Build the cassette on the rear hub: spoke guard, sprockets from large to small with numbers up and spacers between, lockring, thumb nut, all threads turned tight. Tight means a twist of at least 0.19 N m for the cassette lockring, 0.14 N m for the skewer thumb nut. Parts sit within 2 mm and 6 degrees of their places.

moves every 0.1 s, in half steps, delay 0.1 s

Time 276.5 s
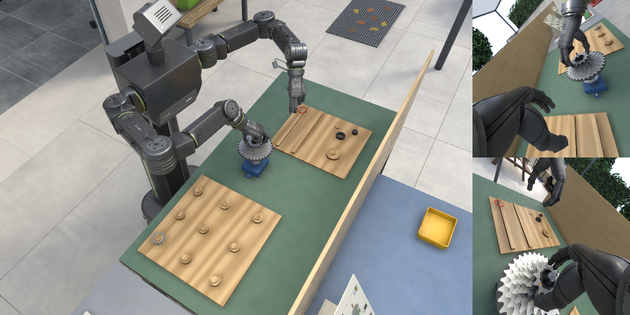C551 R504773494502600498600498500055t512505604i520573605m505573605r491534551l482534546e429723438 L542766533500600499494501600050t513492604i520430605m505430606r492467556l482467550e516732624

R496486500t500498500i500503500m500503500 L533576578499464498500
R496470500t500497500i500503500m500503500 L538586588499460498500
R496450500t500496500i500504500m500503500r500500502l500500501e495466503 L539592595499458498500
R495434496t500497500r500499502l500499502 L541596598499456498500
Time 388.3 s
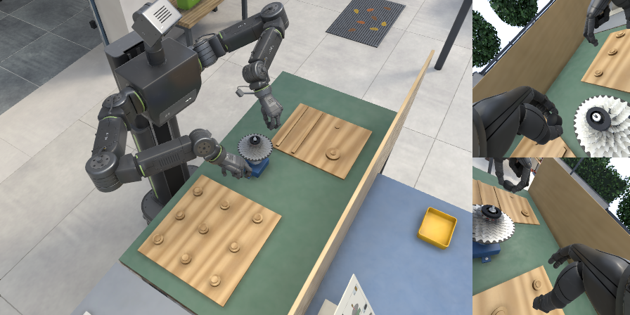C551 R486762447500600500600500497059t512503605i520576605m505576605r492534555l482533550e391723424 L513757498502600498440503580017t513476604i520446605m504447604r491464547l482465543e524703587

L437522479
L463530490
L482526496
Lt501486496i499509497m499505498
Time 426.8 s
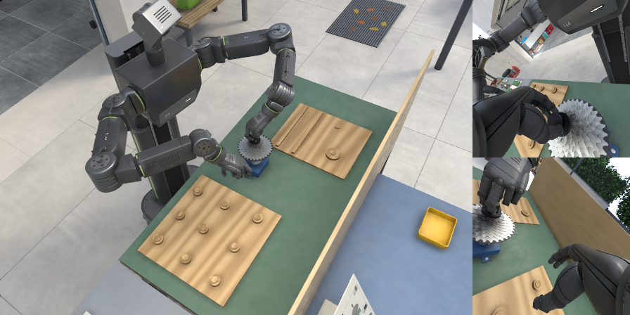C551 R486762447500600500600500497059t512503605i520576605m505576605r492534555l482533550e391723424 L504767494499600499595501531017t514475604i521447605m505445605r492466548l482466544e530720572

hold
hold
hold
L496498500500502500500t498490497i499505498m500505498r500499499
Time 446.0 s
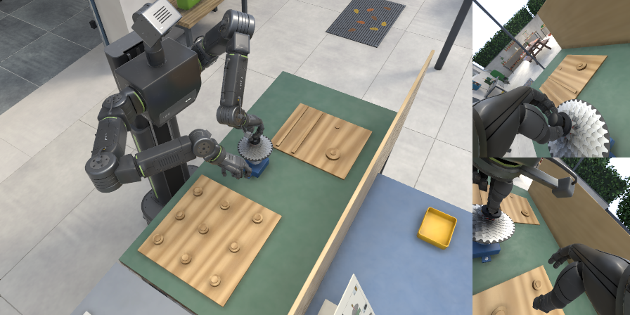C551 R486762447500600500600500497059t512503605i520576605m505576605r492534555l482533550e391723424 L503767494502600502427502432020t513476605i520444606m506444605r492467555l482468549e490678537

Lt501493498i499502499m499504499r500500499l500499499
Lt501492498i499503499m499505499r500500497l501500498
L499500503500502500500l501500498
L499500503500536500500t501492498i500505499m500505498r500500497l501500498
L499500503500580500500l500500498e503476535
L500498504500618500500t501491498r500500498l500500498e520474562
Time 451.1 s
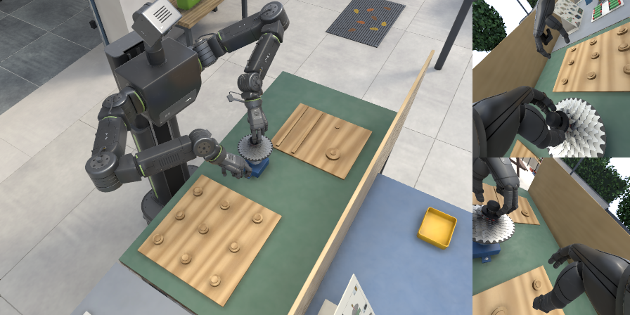C551 R486761447500600500600500497059t512503605i520576605m505576605r492534555l482533550e391722424 L503767495500600501456499590034t513484604i520438605m505438605r492466555l482467550e524700581

L498494496495350496500e427400355
L496494497497350495500e384376342
L500494500499348494500e358380345
L501494502501346493500e363416358
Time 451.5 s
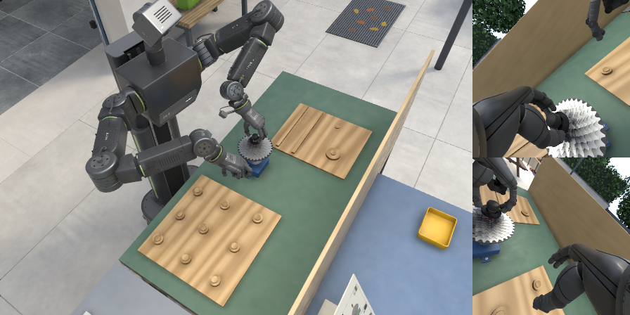C551 R486762447500600500600500497059t512503605i520576605m505576605r492534555l482533550e391722424 L503767494499600500405499531034t513484604i520438605m505438605r492466555l482467550e510683559

L502494504501346493500e372448371
L501494502502348495500e391478386
L498496501500360496500e415496405
L497496499501400497500
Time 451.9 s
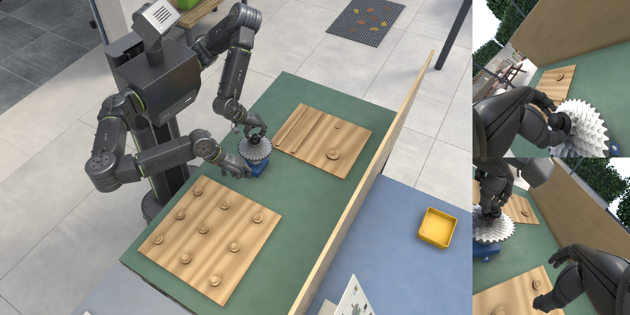C551 R486762447500600500600500497059t512503605i520576605m505576605r492534555l482533550e391722424 L503767494501600501417502444034t513484604i520438605m505438605r492466555l482467550e493677541

L496496500501442497500
hold
hold
hold
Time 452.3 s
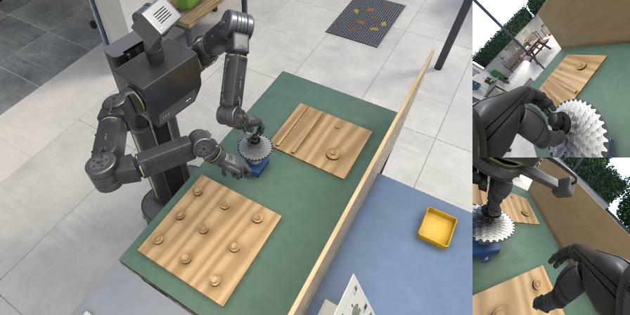C551 R486762447500600500600500497059t512503605i520576605m505576605r492534555l482533550e391722424 L503767494502600502428503431034t513484604i520438605m505438605r492466555l482467550e490678537

hold
Lt500497500i500502500m500503500
Lt500495500i500504500m500504500
Lm500504500
L500500504t500496500i500504500m500504500
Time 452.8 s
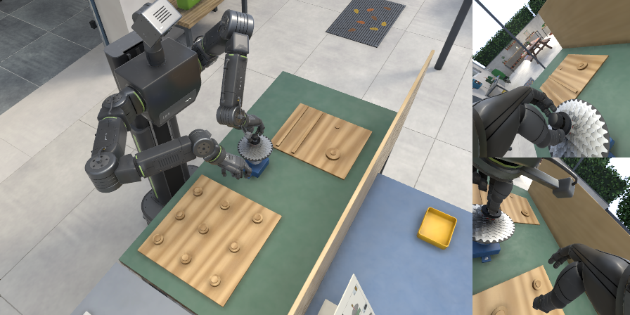C551 R486762447500600500600500497059t512503605i520576605m505576605r492534555l482533550e391722424 L503767494502600502428503431028t513481604i520440605m505441605r492466555l482467550e489678537

Lt500497500i500504500m500504500
Lt500497500m500504500
Lt500496500i500499500m500502500
Lm500499500
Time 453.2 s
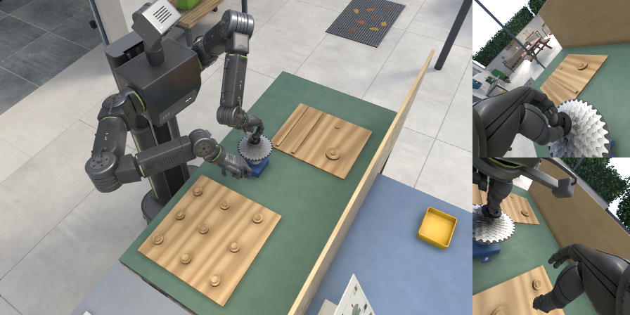C551 R486762447500600500600500497059t512503605i520576605m505576605r492534555l482533550e391722424 L503767494502600502428503431021t513477605i520442605m505444605r492466555l482467550e490678537

Lt500495499i499503500m500503499
Lt501485495i499509498m500509496r500500498l500500498
Lt502477490i498513496m500514494
Lt502477490i498512496r500500497l500500498
L499498503498510501500t502476491i498512497m500513495l500500498
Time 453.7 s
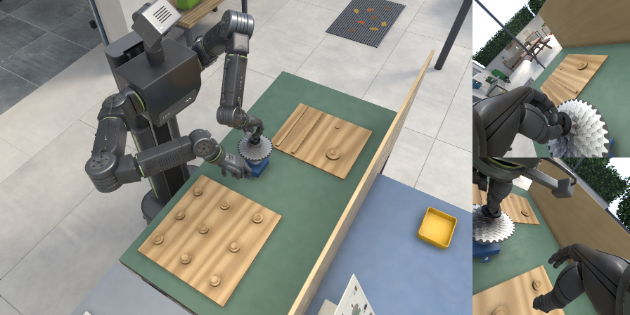C551 R486762447500600500600500497059t512503605i520576605m505576605r492534555l482533550e391722424 L503767494502600502428503431017t513475604i520445605m505446605r492467553l482467548e490678537

L499498503498548501500t501484495i499508498m500509497r500500498
L501498502498592501500r500500498l501499498e502474542
L501498502500624500500r500500498e529478566
L499498503500638500500t502481493i498509497m500510496r500500498l500500498e568498589
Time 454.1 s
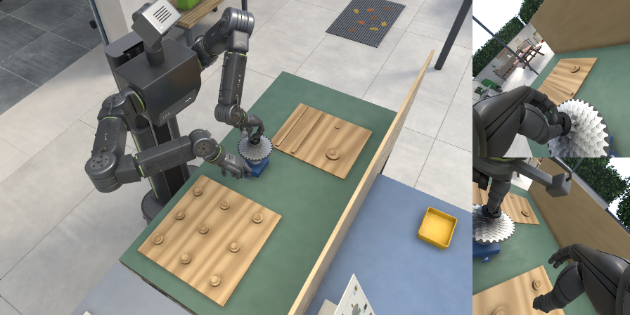C551 R485761447500600500600500497059t512503605i520576605m505576605r492534555l482533550e391723424 L503767494502600501411502454017t513475604i520445605m505446605r492467551l482466546e490675542

L498498501500644500500t503478491i498510497m499512495r500500498l500500498e592514605
L498498501500644500500t503476490i498511497m499513495r500499498e612540621
L496498502500646500500e628574638
L496498500498646501500m501511495l500499499e637614651
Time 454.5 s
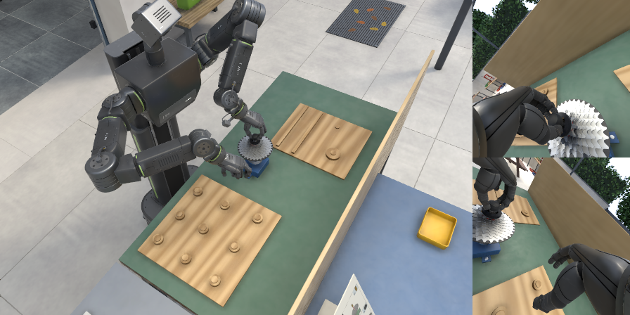C551 R486762447500600500600500497059t512503605i520576605m505576605r492534555l482533550e391723424 L503767494502600500405502530016t513475604i520446605m504447605r492466548l482466544e507679560

L498498501498646501500i498511496r500499499e620630652
L498498501497644499500e588624639
L496498502497642499500e558608617
L496498500497640499500e540596583
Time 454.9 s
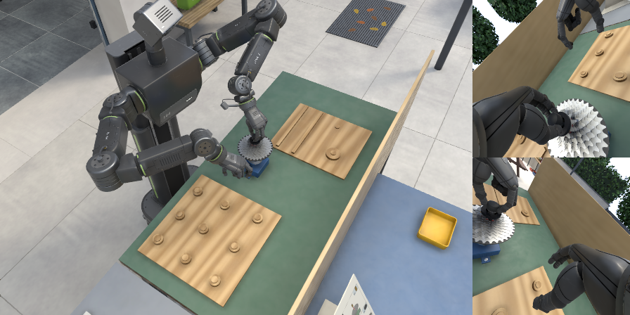C551 R486762447500600500600500497059t512503605i520576605m505576605r492534555l482533550e391723424 L503767495501600500464500593016t512474604i520446605m505446605r492465547l482465543e523698582

L497498499496638500500m499513495r499499499e535596552
L497496499496632500500
L497496499495602503500
hold
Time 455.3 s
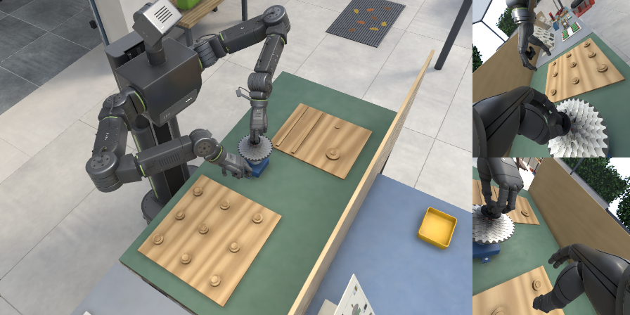C551 R486762447500600500600500497059t512503605i520576605m505576605r492534555l482533550e391722424 L504767495501600499532501595016t515475604i519445605m503448604r491464547l482465543e527711588

L493496499496530502500
Lt498476490m501509496
hold
hold
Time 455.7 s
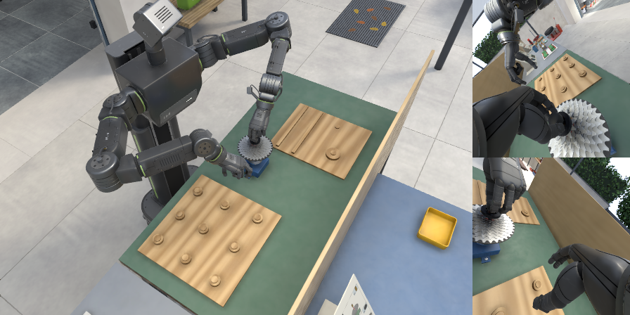C551 R486762447500600500600500497059t512503605i520576605m505576605r492534555l482533550e391722424 L504767494499600497544503590015t517475604i519445605m503449605r491464547l482465543e528714588

Lt496476490
hold
L491496500502516499500
L493496499502534499500t495476490
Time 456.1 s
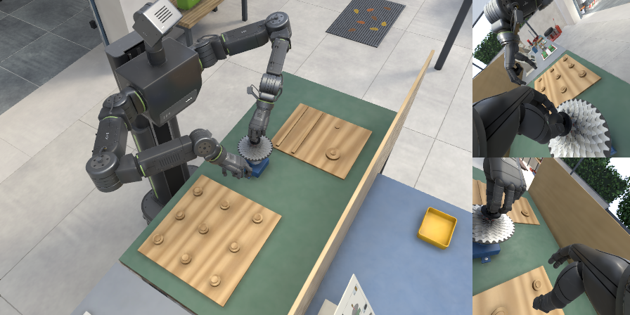C551 R486762447500600500600500497059t512503605i520576605m505576605r492534555l482533550e391722424 L504767494499600497544503590015t516475604i519445605m503448605r491464547l482465543e528714588

L493496499502536499500
hold
hold
Lt493476490m501510495
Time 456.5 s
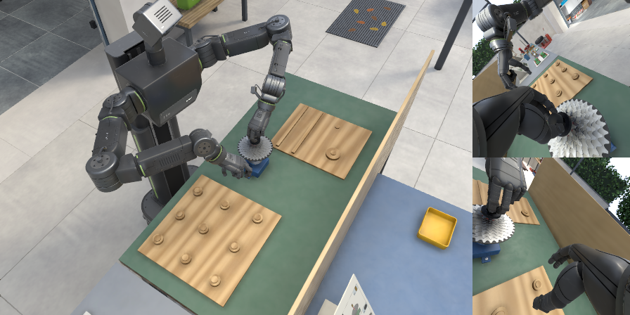C551 R486761447500600500600500497059t512503605i520576605m505576605r492534555l482533550e391722424 L504767494499600498557502582015t517475604i519446605m503448605r491464547l482465543e529716586

hold
hold
L494498501500520500500
L494498501500536500500t492476490
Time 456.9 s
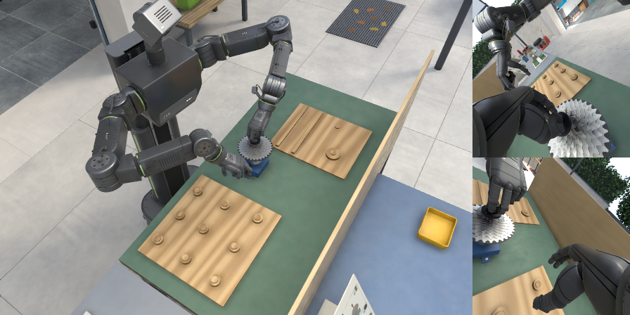C551 R486762447500600500600500497059t512503605i520576605m505576605r492534555l482533550e391722424 L504767494499600498559502581016t516475604i519446605m504448605r491464547l482465543e529716586

L494496501501536502500
hold
Lt491476490i500511497
hold
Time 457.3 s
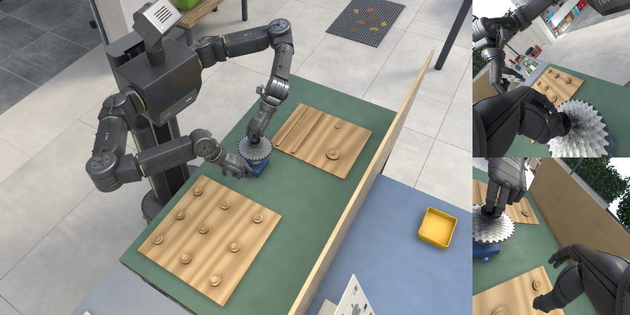C551 R486762447500600500600500497059t512503605i520576605m505576605r492534555l482533550e391722424 L504767494498600498570503571015t516475604i519446605m504448605r491464547l482465543e530719584

Lt490476490i499510497
hold
Lt496482494i499507498m501508497
Lt497494498i500503499m500503499
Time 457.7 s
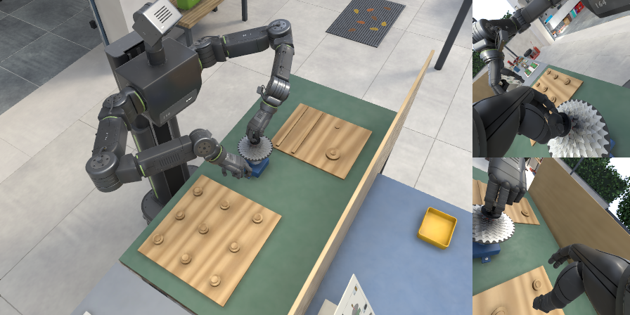C551 R486762447500600500600500497059t512503605i520576605m505576605r492534555l482533550e391722424 L504767494498600498571503570016t516475604i520446605m504447605r491464547l482465543e530719583

Lt500501500i501500500m500499500
Li500499500
L496498500t499501500i500498500m500498500
Lt499501500i500497500m500498500
Lt499505499i500494500m500494499r500501501l500500501
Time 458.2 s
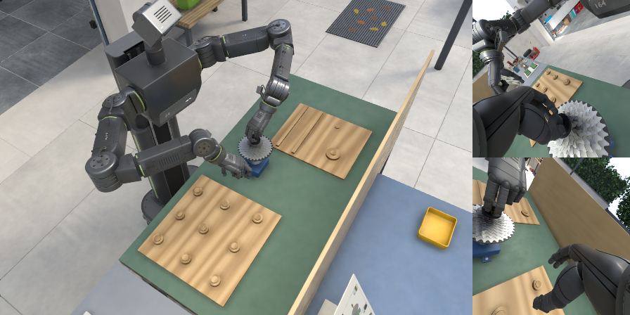C551 R486761447500600500600500497059t512503605i520576605m505576605r492534555l482533550e391722424 L503767494498600498571503570021t516478605i520444605m504445605r491464547l482465543e530719583

Lt497507500i500494501m501493500r500502503l500501503
Li500496500r500501505
Lt498502500l501502504
L498498501501496497500t499500500i499499500m501499500r500500502l500500503
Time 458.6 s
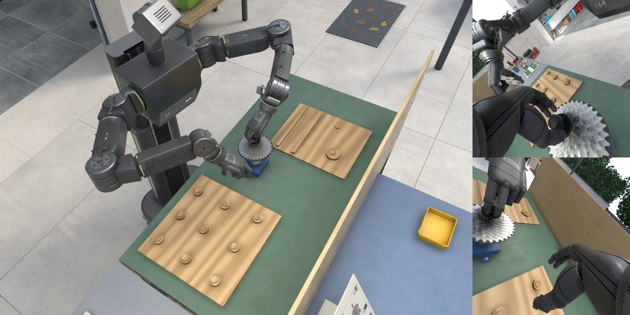C551 R486762447500600500600500497059t512503605i520576605m505576605r492534555l482533550e391722424 L503767494498600498571503570034t514485604i521438605m505438605r491466551l482466546e530719583

L498500501501476497500r500500502e496484509
L498500501500452500500l500500501
L497498504500434500500r500500502l500500501
L497496504498428501500
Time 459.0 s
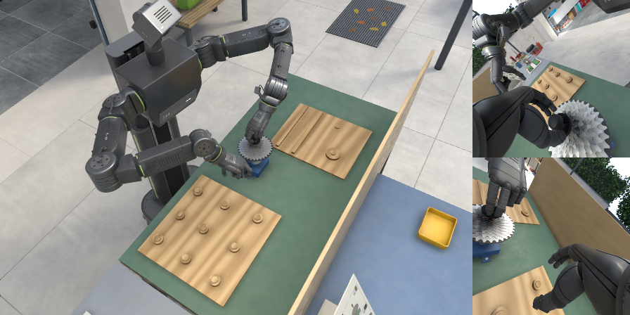C551 R486762447500600500600500497059t512503605i520576605m505576605r492534555l482533550e391723424 L503767494499600499560501580034t513484604i520437605m505438605r491466553l482466548e529716586

L496496502498446501500r500500502l501500501
hold
hold
Ll500501501
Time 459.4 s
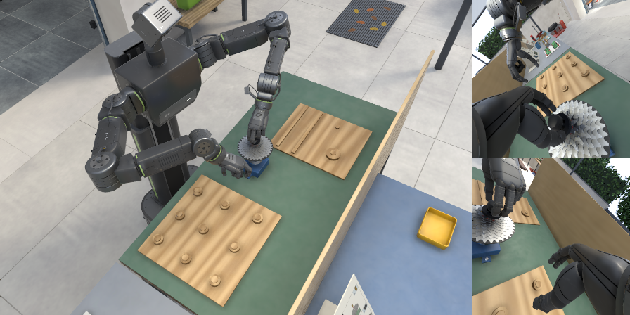C551 R486761447500600500600500497059t512503605i520576605m505576605r492534555l482533550e391723424 L503767494499600498536502593034t513484604i520437605m505438605r491466555l482466550e528713588

hold
hold
Lt499497500i500503500m500503500
Lt499495500i500505500m500505500
L498500501i500505500m500505500
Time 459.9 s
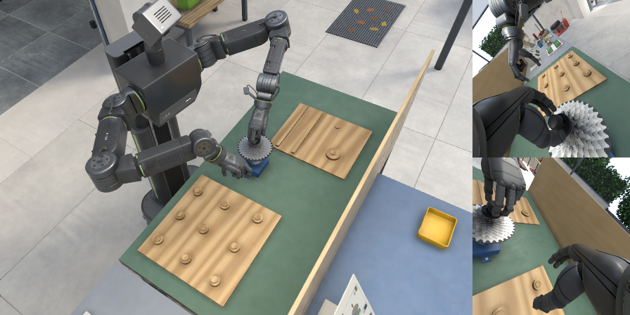C551 R486762447500600500600500497059t512503605i520576605m505576605r492534555l482533550e391723424 L503767494499600498535502594031t513483604i520439605m505439605r491466555l482467550e528712588

Lt500496500i500506500m500505500
Lt500496500i500505500m500505500
Lt500496500i500506500m500505500
Lt500501500i500506500m500501500
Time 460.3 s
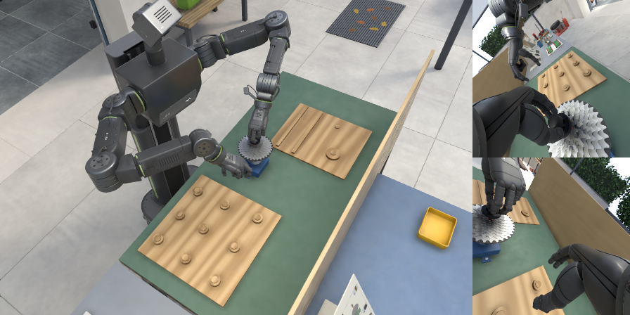C551 R486762447500600500600500497059t512503605i520576605m505576605r492534555l482533550e391723424 L503767494499600498535502594021t512479605i520446606m505445605r491466555l482467550e528713588

Lt501495499i500503499m500503499
Lt502484495i499506497m500507496r500500498l501500498
Lt502479494i499508497m499509496
L499498503500504500500r500500497l501500498
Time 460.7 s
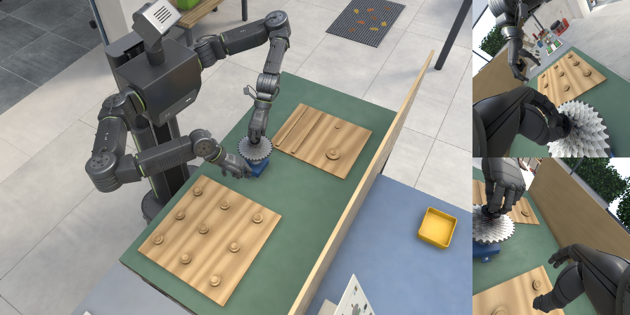C551 R486762447500600500600500497059t512503605i520576605m505576605r492534555l482533550e391723424 L503767494499600498535502594017t513477604i520448605m505446605r491466554l482467549e528713588

L499498503500526500500m499509497l501500498e503508489
L498498501500550500500i498509497r500500498l501500498
L496498502500548500500t501482494m500510496r500500498l500500498
hold
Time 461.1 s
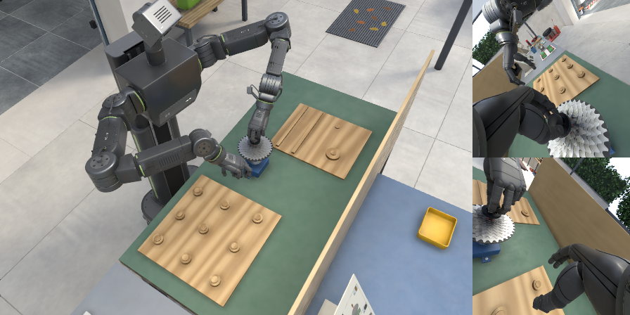C551 R486762447500600500600500497059t512503605i520576605m505576605r492534555l482533550e391723424 L503767494499600498552502585016t515476604i520448605m504447605r492466551l483467547e529715587

Lt499480493i498511496r500500498l500500498
Lt497483494i499509497m501508497r500500498
Lt497480493i498511496m500510496r500499498l500499498
Lt497478492i498512496r500499498
L498498501500504500500t498475490i498513495m500512494
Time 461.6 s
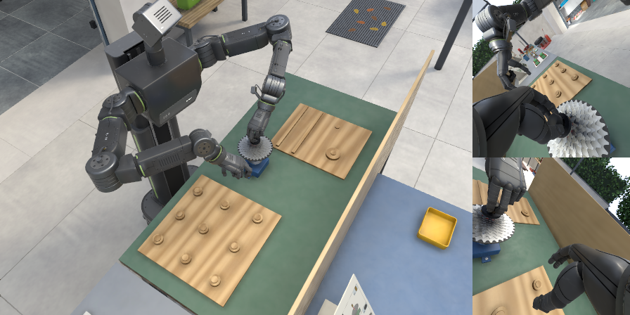C551 R486762447500600500600500497059t512503605i520576605m505576605r492534555l482533550e391723424 L503767494499600498557502582016t515476604i520448605m504447605r492466548l482466544e529716586

L498498501499520498500r500499499l500499499
L498498501499534498500t497476490m500512495
L498498501500534500500r500499499
hold
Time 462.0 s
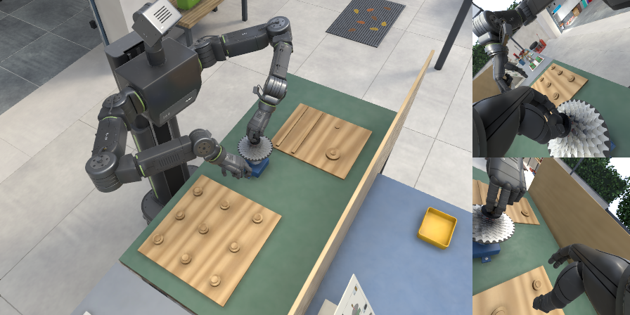C551 R486762447500600500600500497059t512503605i520576605m505576605r492534555l482533550e391723424 L503767494499600498567502574015t516475604i520448605m504448605r492465547l482466543e529717584

hold
Lt494476490r500499500l500499500
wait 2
Lt492476490m501510495
hold
